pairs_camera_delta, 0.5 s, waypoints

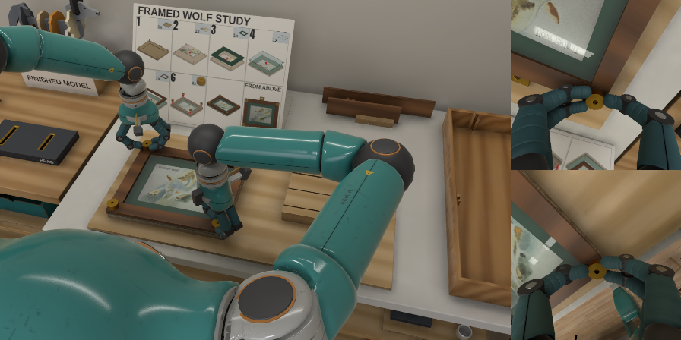R -77 115 987, 2 69 73, 61 57 -56, 17, tips 0 -18 129, 12 14 129, -12 18 131. L -268 -56 1154, 1 69 73, -99 10 -7, 16, tips 0 18 129, 12 -14 129, -12 -17 131. Base. Camera 1636, -2 -69 -73

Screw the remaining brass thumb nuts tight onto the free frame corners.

R: position x=+1 y=+2 z=-2 rotation rx=+1.2 ry=+43.9 rz=+46.2 grip=-15 thumb thumb_x=+0 thumb_y=+6 thumb_z=-2 index index_x=+0 index_y=-2 index_z=-1 middle middle_x=+0 middle_y=-6 middle_z=-2 | L: position x=-1 y=-1 z=+1 rotation rx=+0.7 ry=+43.9 rz=+46.7 grip=-15 thumb thumb_x=+0 thumb_y=-7 thumb_z=-3 index index_x=+0 index_y=+4 index_z=-2 middle middle_x=+0 middle_y=+6 middle_z=-3 | base forward=+0 left=+0 turn_left=+0.0
